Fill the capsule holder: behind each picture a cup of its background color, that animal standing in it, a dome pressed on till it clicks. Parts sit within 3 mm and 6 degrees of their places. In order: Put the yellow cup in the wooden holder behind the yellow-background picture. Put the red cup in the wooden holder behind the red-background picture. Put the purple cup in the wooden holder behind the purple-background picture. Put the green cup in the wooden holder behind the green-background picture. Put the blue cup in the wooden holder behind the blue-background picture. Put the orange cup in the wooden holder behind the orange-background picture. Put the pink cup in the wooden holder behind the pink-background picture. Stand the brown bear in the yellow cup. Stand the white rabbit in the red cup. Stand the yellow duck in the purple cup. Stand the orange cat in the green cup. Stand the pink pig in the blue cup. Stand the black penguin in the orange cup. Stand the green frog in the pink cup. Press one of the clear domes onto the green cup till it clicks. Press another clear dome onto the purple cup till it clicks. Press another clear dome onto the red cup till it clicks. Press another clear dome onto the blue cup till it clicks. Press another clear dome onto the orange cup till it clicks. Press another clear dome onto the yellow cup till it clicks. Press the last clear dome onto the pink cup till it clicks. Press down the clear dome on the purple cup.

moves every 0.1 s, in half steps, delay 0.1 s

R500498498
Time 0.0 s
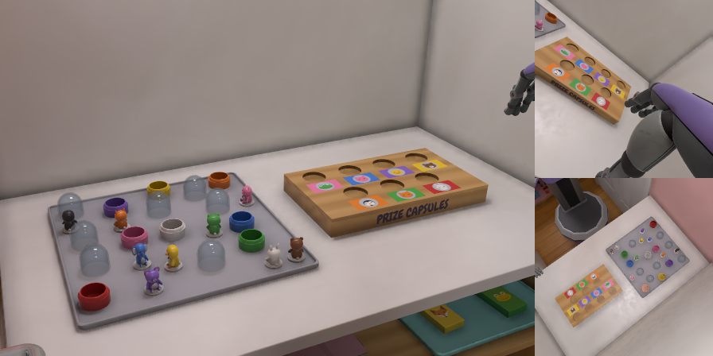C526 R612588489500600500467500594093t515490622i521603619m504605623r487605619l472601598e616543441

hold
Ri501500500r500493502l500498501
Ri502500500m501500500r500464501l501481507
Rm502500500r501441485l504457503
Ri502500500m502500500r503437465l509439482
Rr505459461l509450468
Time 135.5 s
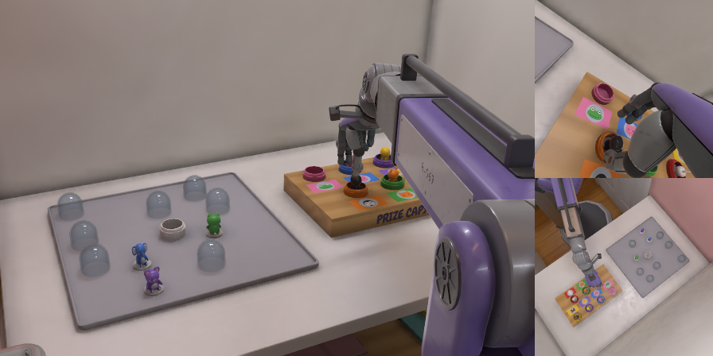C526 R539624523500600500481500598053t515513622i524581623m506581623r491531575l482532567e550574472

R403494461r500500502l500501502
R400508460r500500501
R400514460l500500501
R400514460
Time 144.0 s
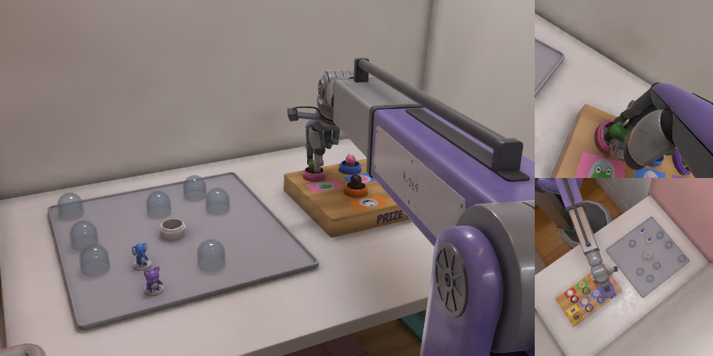C526 R525633543500600500487500599020t515528622i523565623m506562624r492530570l482531561e536581492

R458470496t500489500i500511500m500514500r499501503l500501507
R424474493500498500500t500489500i500511500m500512500r499501503
R401486490500496500500t500488500i500511500m500511500r499501503
R386496488t500488500i500512500m500511500r500500502l500501504
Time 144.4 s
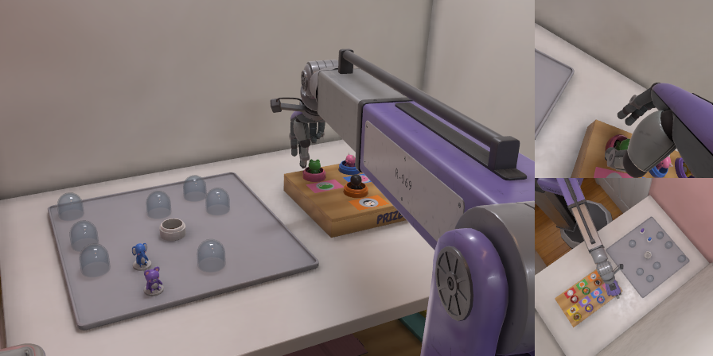C526 R514628543500600500486500599048t515516622i523579623m506578623r491531575l482532567e529577491

R386500488500496500500t500488500i500512499m500512500r500500502l500501502
R384502488t500488500i500511499m500512500l500501502
R384504488500496500500t500489500i500510498m500511500r500500501
R384504488t500493500i500506499
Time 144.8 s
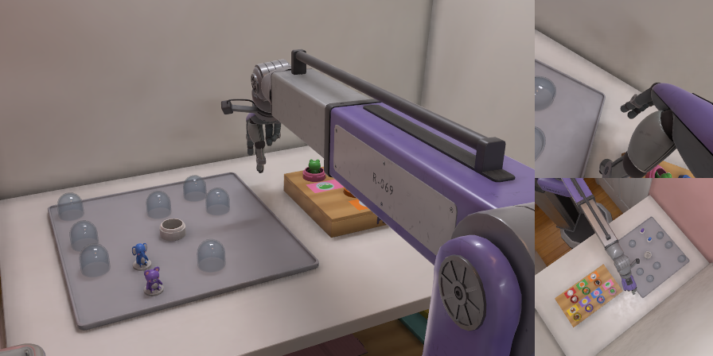C526 R490629541500600500484501599076t515501622i523593622m506592623r491531577l482532570e509577490

R384504488500496502500t500497499
R391506489500496502500
R405508489
R430510490
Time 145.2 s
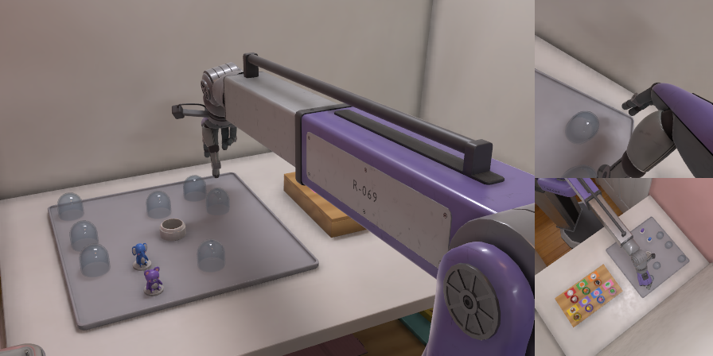C526 R467630538500600499481501598085t515497622i523597621m506597623r491531578l482532570e489578489

R455510494502498501500
R481506498
hold
hold
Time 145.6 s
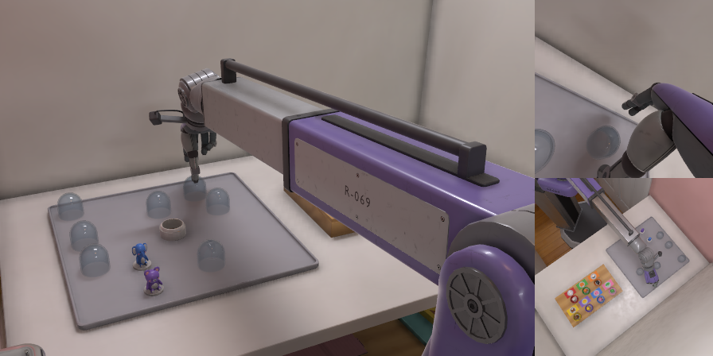C526 R459633538500600500481500598085t515497621i523597621m506597623r491531578l482532570e480580489

hold
hold
hold
R503496497
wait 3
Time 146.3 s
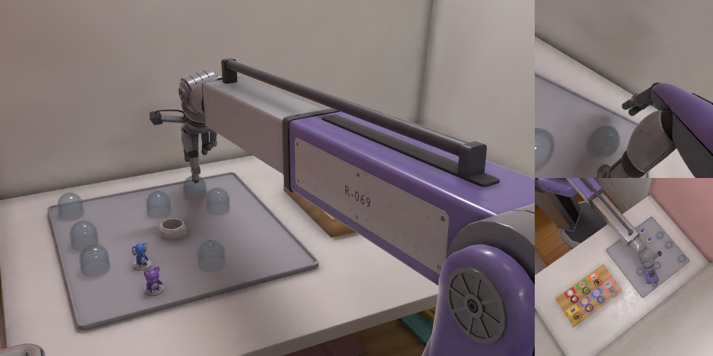C526 R459632538500600500480500598085t515497621i523597621m506597623r491531578l482532570e480580488

R500520500t500503501i500498501m500499500
R500540502t500506500i500495501m500496499
R500550502t500510501i500492502m500492500
R500548500t500511500i500490501m500490500
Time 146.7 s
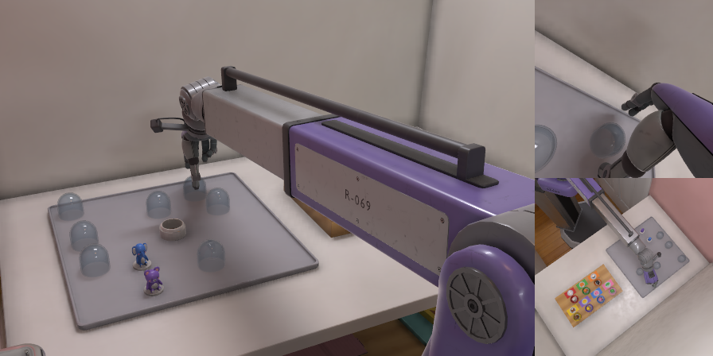C526 R459638538500600500481500598079t515501622i523594622m506595623r491531578l482532570e480584489

R500534498t499510500i500490501m500489500
R500520498t500508500i500489500m500489500
R502506500500500500500t500506500i500490500m500488500
Rt500505500i500490500m500489500
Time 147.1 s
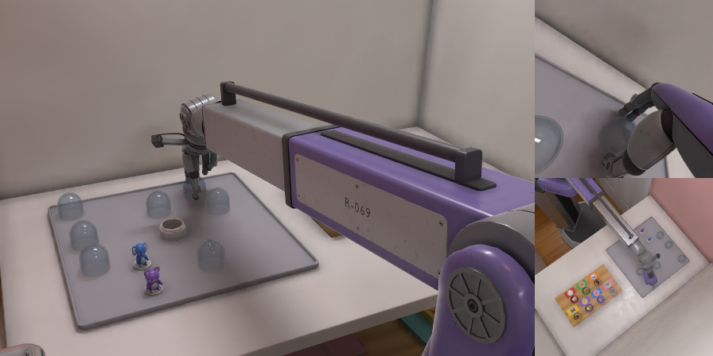C526 R459644538500600500480500598055t515512622i523581623m506582623r491531578l482532570e480590489

Rt500505500i500495500m500495500
Rt500502500i500499500m500499500
Rt500501499i500499500m500499499r500500499
Rt500505499i500496500m500495499r500499496l501499497
Rt501508498i500494499m500494498l502499496
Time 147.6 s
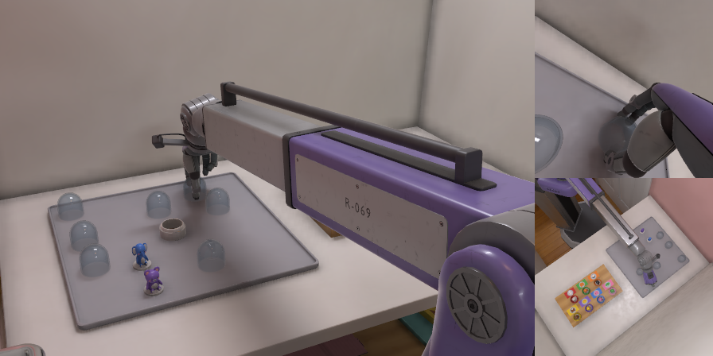C526 R459644538500600500480500598047t515514622i524576623m506576623r491531578l482532570e480591489

R500494498r500499496
R500482498t501512498i499492499m500491499r500499496l502500496
R502462500t500511498r500499496l501500496
R510434500r500499496
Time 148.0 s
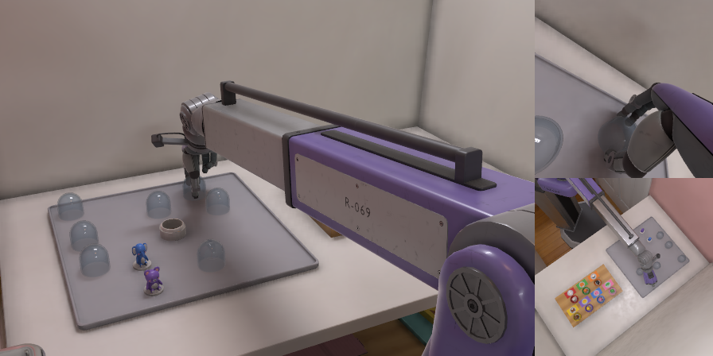C526 R459643538500600500480500598044t516516622i524574623m506574622r492530574l483531565e480590489

R522416499m500493498r500499496l501499496
R551418496500502500500r500499496l501500496
R581432495498506500500
R603456494500506500500r500499496l500500497
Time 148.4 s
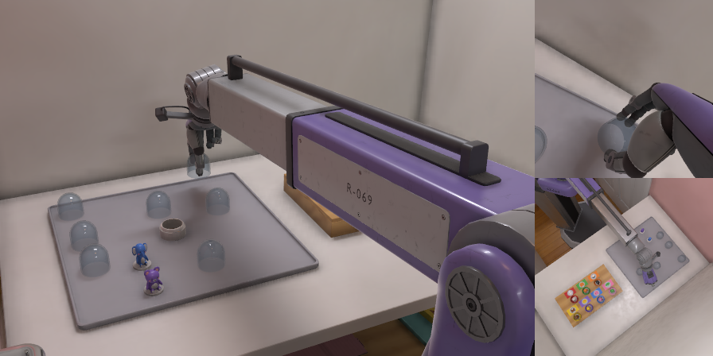C526 R464629538500600500481500598043t516515622i524573623m506573623r492529570l483531560e484577489

R612474494500506500500
R614486496500506498500r500500496
R616490495500508498500
R616492495500508500500
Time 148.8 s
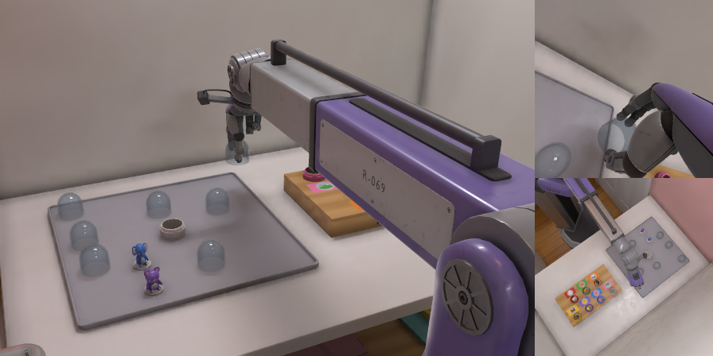C526 R486622537500600500485500599043t516515622i524573623m506573623r492528566l483531557e502571487

R616490495500506500500
R616490495500506498500r500500497
R616490493500506498500
R616490493500508500500
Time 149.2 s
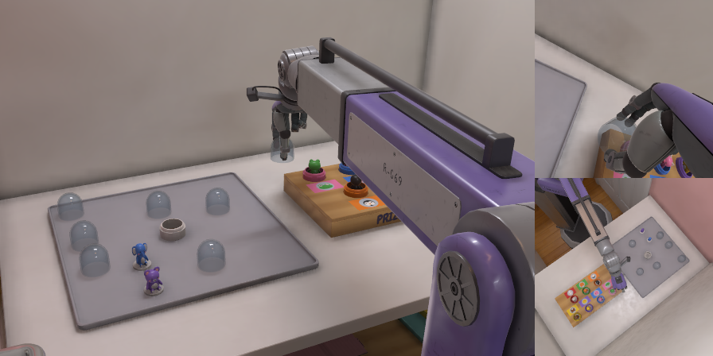C526 R509621536500600500490500599043t516515622i524573623m506573623r492528565l483531557e522570484

R616490495500508500500
R614490496500506498500
R614490496500506498500
R614492494500506500500
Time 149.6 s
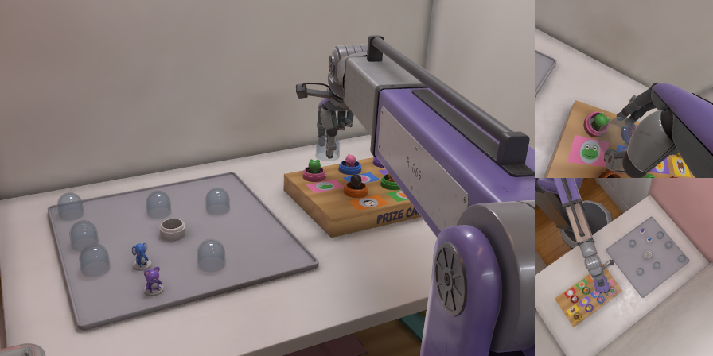C526 R533619535500600500495500600043t516515622i524573623m506573623r492528564l483531556e541569483

R614494494500508500500
R606500496500506498500
R594508496500506498500
R563516498
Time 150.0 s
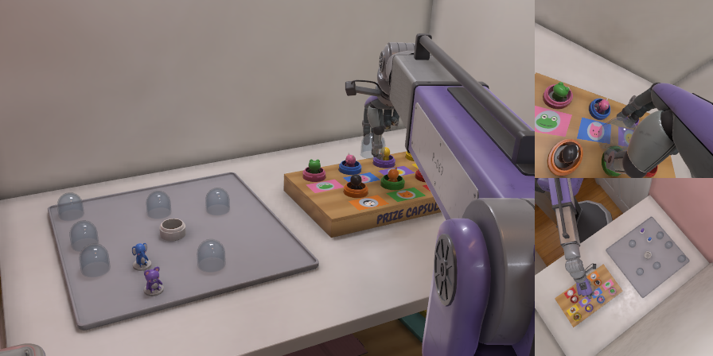C526 R556618535499600500499500600043t516515622i524573623m506573623r492528564l483531556e559568482

R536520498
R514514497
hold
hold
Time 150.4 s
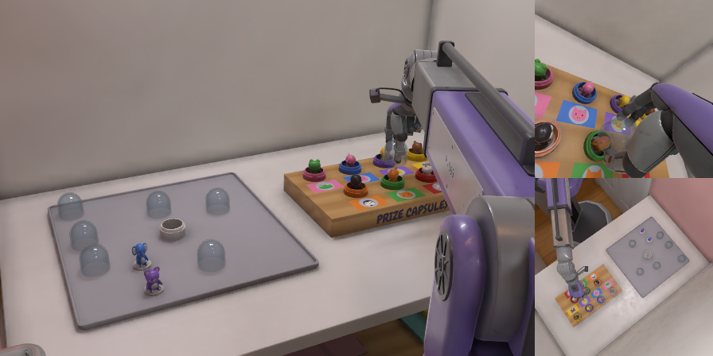C526 R565622534500600500501500600043t516515622i524573623m506573623r492528564l483531556e567571481

hold
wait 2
R496498501
hold
hold
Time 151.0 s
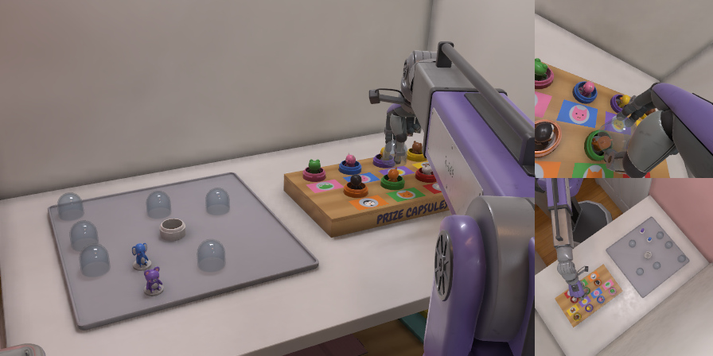C526 R565622534500600500501500600043t516515622i524573623m506573623r492528564l483531556e566571481

hold
R501516498
R501532498
R501540498
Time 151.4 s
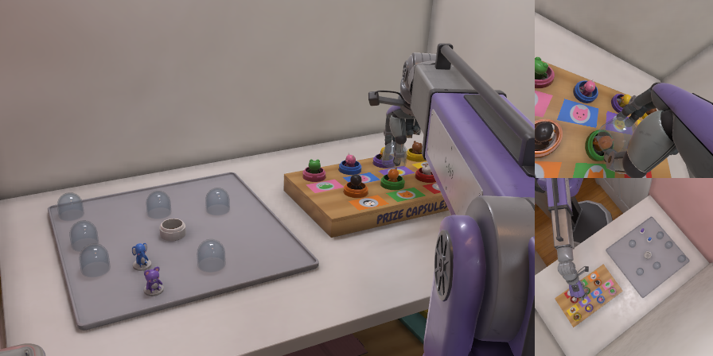C526 R565624534500600500501500600043t516515622i524573623m506573623r492528564l483531556e566572482

R501534498t499511498
R501526498
R500518498
R498512500
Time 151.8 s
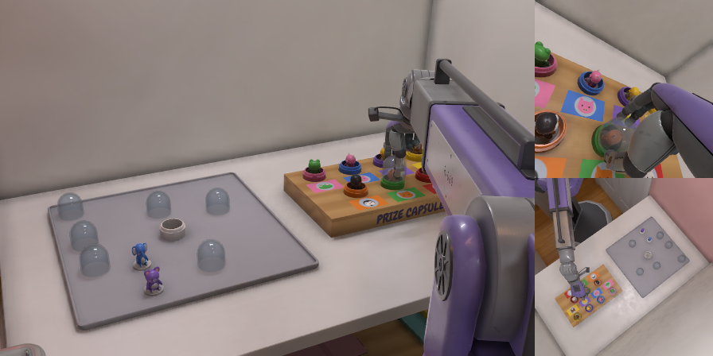C526 R565631534500600500501500600044t515515622i524574623m506574623r492528564l483531556e567578481

R498508499
R500504498
hold
hold
R500502498t501522495i499488498m500487496r500501500l501500502
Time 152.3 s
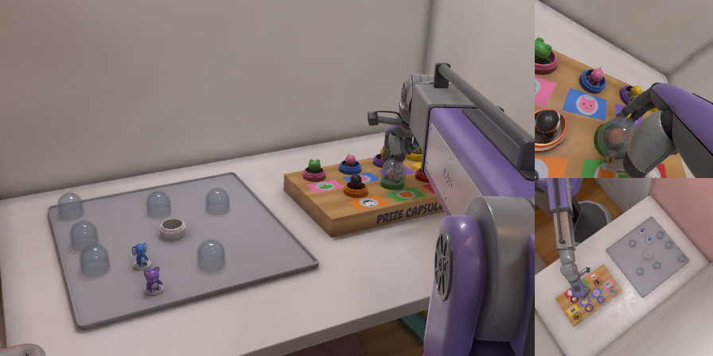C526 R565633534500600500501500600044t515515622i524574623m506574623r492528564l483531556e567580482

R500504498t503535489i498481496m500481493
R500508500t504539486i498479495m500479492
R500512500t504540486i497478495m499478492r499500498l500500501
R500516498
R500520498t504539486l501500500
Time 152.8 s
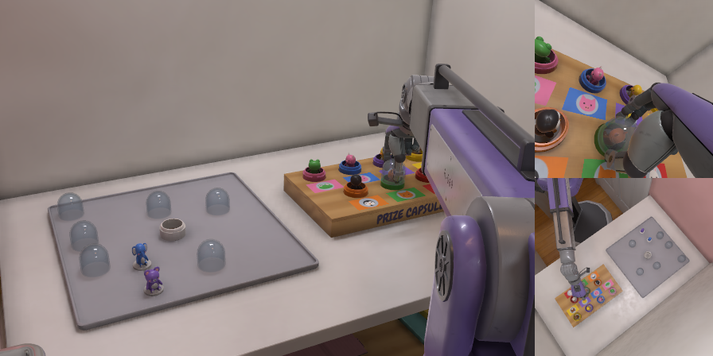C526 R565633534500600500501500600042t515516622i525573623m506573623r492529565l483531557e567581482

R500524500i497478495m500478492r500500498l501500500
R500526500
R500526500
hold
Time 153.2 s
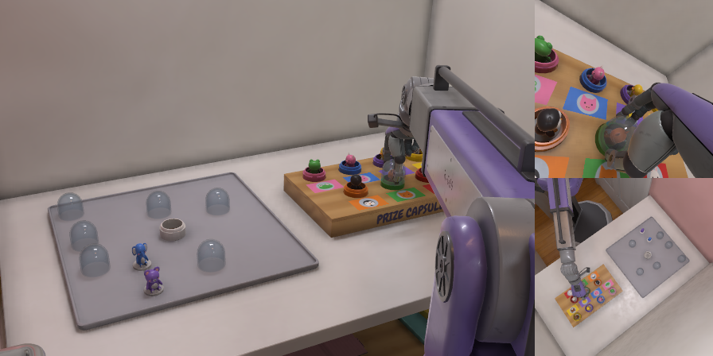C526 R565634534500600500501500600042t515517622i524573623m505573623r492529564l483531557e567581482

R500516500
R500506500
R500496502
R500490502
R500490500
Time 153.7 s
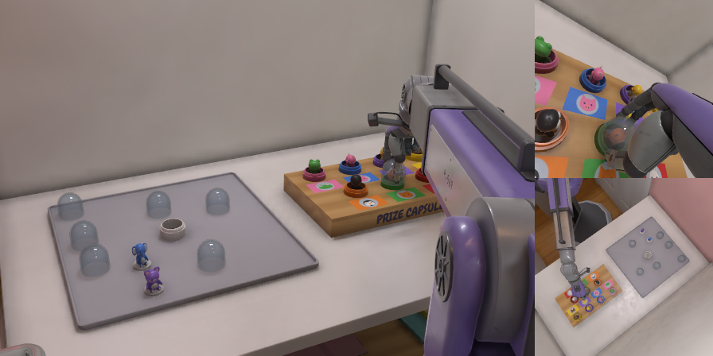C526 R565633534500600500501500600042t515516622i524573623m505573623r492529564l483531557e567580482

hold
hold
hold
R500502500500498500500t502530491i498483497m500483495
R500506500500496500500t501511498i499494499m500494498r500500499
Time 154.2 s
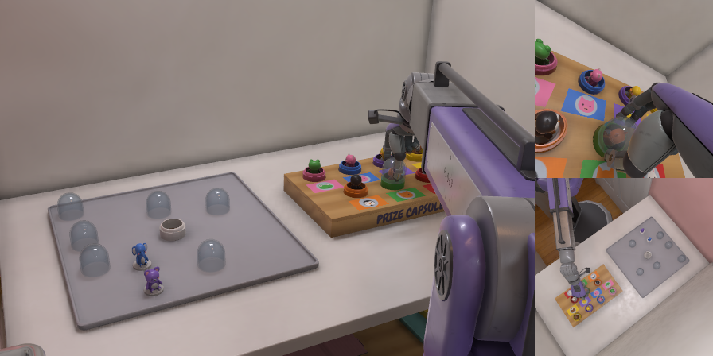C526 R565632534500600500501500600042t515516622i524573623m505573623r492529564l483531557e567579482

R500506498500494500500t500499500i500501500m500501500r500500501
R500502498500494500500r499500500
R500500498500494500500t500499500m500501500r500500499
R500498498500494500500i499500500r500500499
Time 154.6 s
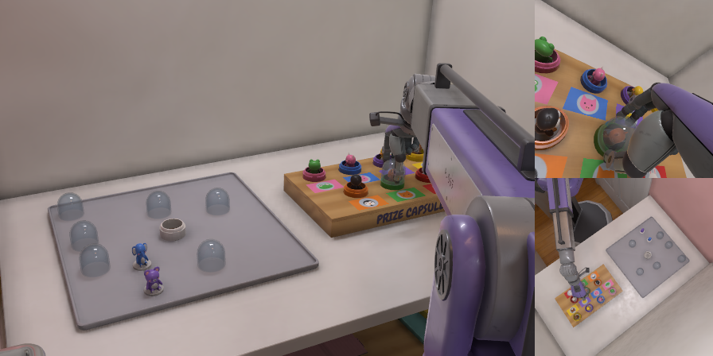C526 R565633534500600500497500600046t516514622i525575623m505575623r492529565l483531557e567580482

R500496498t500497500i500502500m500503500
R502488500t499495500i500507500m500507500r500500503l500500502
R504470501502496500500t499494499i499510499m501510499l500500505
R509452502502490500500t499498500i499507500m501506500r499502509l499501510
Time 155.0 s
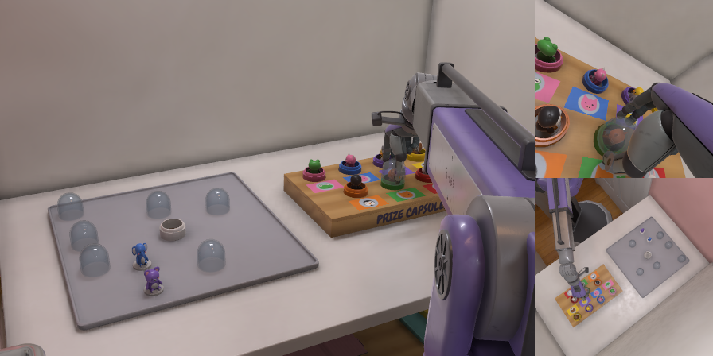C526 R565632534500600499495501600051t516511622i525577623m505578623r492528565l483531557e568580482

R518448506500480500500t500501500l500501507
R529456510500470500500r499501504
R534472515500464500500t500502500r500501503l500501502
R536488514500464500500r500501503l500501502
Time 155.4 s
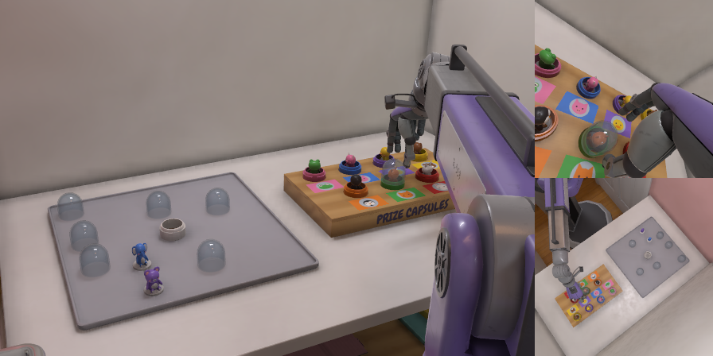C526 R569623536500600500482500598060t515510622i524584623m506584623r492530574l482531565e574572484

R536500514500464500500l500501502
R538504514500464502500r500501502l500501505
R536508514500462502500
R534510513500464500500r500500501l500500503
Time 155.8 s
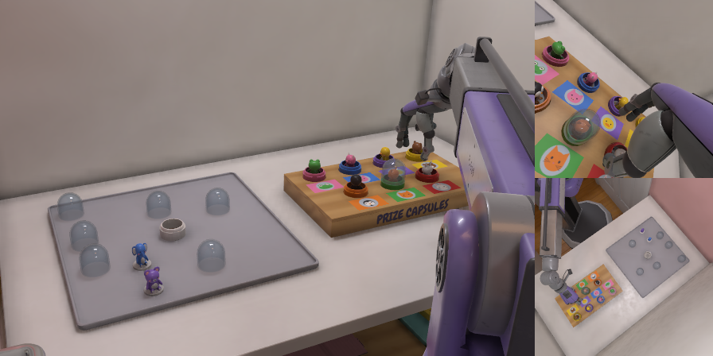C526 R576622539500600500457500590059t515511622i524584623m506584623r492531577l482532568e586571491

R534512513500466500500
R529510512500470500500
R522510507500478500500
R511510504500486500500
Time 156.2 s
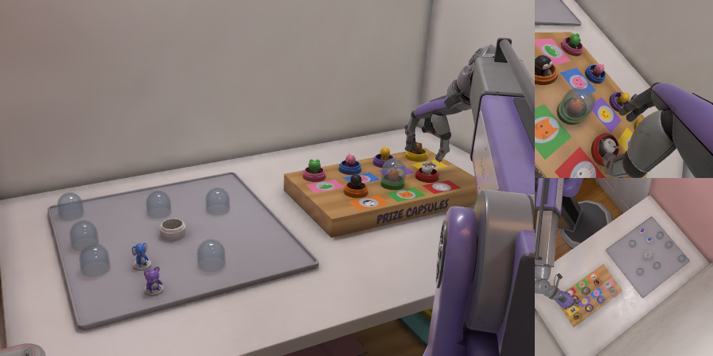C526 R583625542500600500436500577059t515511622i524584623m506584623r492531578l482532570e597574498

R504506501
hold
hold
hold
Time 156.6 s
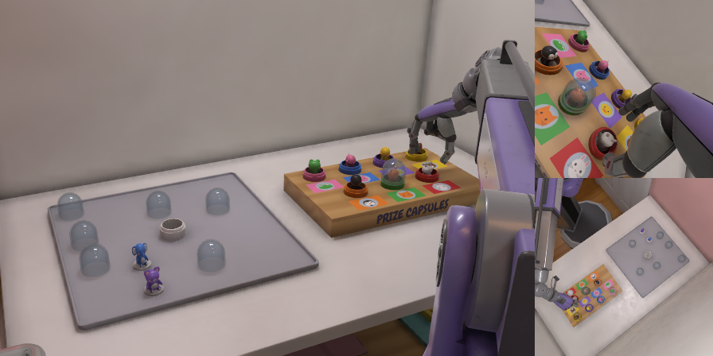C526 R585627542500600500432500573059t515511622i524584623m506584623r492531578l482532570e600575500

R498512499t500504500i500498500m500496500
R498524499t500505500i500495500m500495500
R499530496i500491500m500495500
R499528496i500497500m500494500
R500522498i500497500
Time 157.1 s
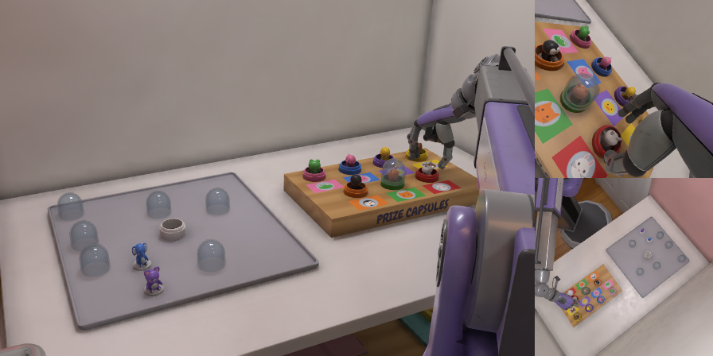C526 R585631542500600500432500573050t515515622i524580623m506580623r492531578l482532570e600579500

R498512500t500501500i500498500
Rt500502500i500497500
Rt500503500
Rt500500499
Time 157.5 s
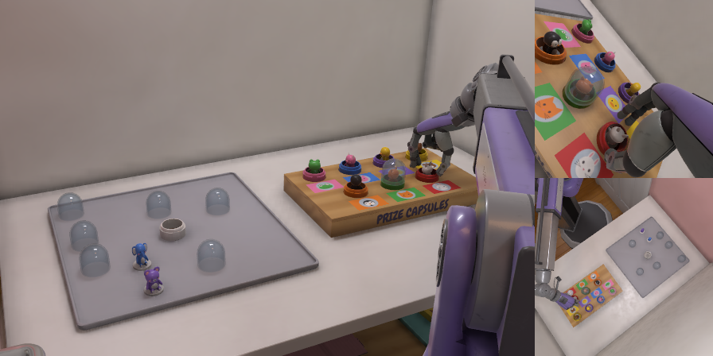C526 R585634542500600500432500573044t515517622i524576623m506575623r492531578l482532570e600581500

Rt500505499i500496500m500497499r500500498
Rt500502500i500499500m500499500r500500499
Rt500503500i500495500m500496500
Rt500504500i500493500m500494500
Rt500507500i500490500m500491500
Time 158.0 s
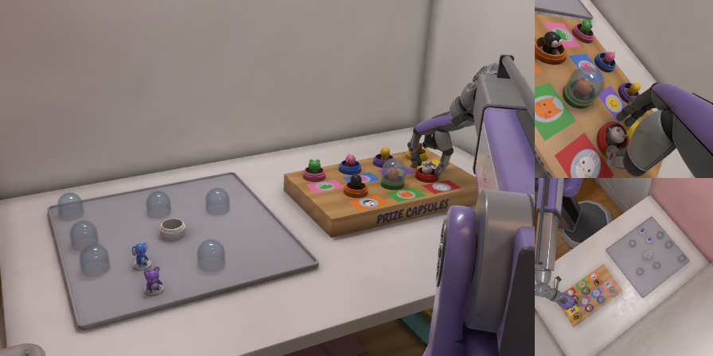C526 R585634542500600500432500573038t515520622i524573623m506574623r492532578l482532570e600581500

R500498498t500510500i500489499m500489500
Rt500511500i500493499m500489500
Rt500511500i500495499m500499500
Rt500500499i500501500m500497499
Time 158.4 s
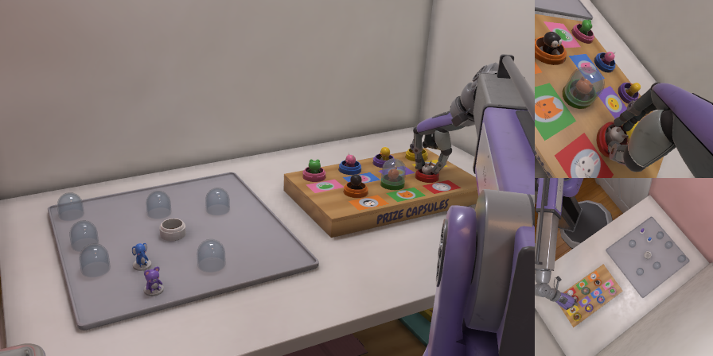C526 R585634542500600500432500573020t515528622i524561623m506565624r492532578l482532570e600581500

Rt500501499i500499500m500495498r500499498l501500499
R500492498t500501498m500495498r500499496l501499496
R498476499t501504499i499496500m500495499
R498464499r500499496l501499496
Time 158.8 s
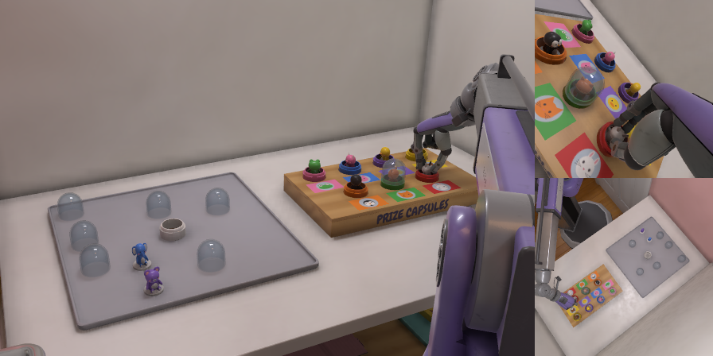C526 R585634542500600500432500573014t515531621i524561623m506561623r492531577l482532569e600581500

R500460498t500502500r500499496l501500497
R500470498t500503500r500499496
R500484498t500504499r500499496
hold
